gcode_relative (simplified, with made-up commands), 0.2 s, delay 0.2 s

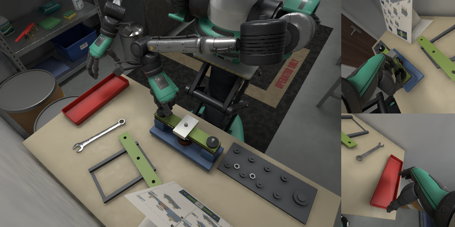R 403 -341 956, 0 2 -100, 98 -19 0, 96, tips 15 -12 123, 21 106 124, 4 106 125, -13 107 122, -28 104 102. L 440 -23 956, 1 0 -100, -29 -96 0, 4, tips 16 -33 106, 18 -60 108, 7 -45 63, -10 -43 56, -22 -42 51. Base. Camera 772 282 1542, -46 -38 -80, -60 80 -3

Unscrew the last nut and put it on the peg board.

T2 G91 G1 X1.4 Y1.2 Z-0.2 A-0.2 B0.0 C-22.4 S9.6
T2 M100 (thumb) -0.4 4.0 0.6
T2 M100 (index) -0.6 -4.8 0.0
